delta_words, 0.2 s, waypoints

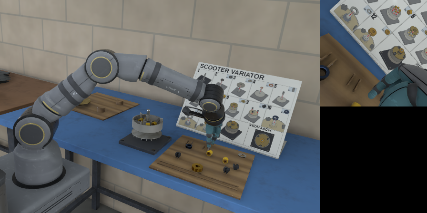R 212 404 839, 0 100 0, 53 0 85, 11, tips 13 22 104, 13 56 105, 5 36 62. Base. Camera 456, 3 32 95, 100 -9 0

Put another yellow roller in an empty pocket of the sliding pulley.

R down 3 close 1t500500500i500500500m500500500 B500500500
